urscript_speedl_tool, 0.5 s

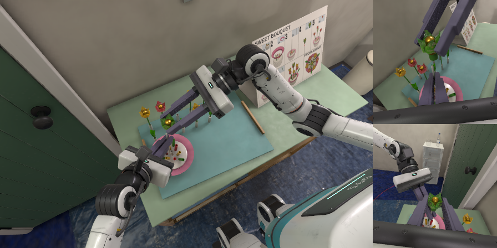R -58 460 249, -78 51 -36, -41 0 91, 37. L -70 555 241, 29 59 76, 92 3 -38, 4. Camera 765, -2 88 47, 100 2 0

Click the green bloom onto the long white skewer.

speedl(in_tool([0.001, -0.008, 0.024, 0.05, -0.01, -0.03]), a=5) # right
rq_move(202) # right
speedl(in_tool([0.000, 0.000, 0.000, 0.00, 0.00, 0.00]), a=5) # left
rq_move(255) # left
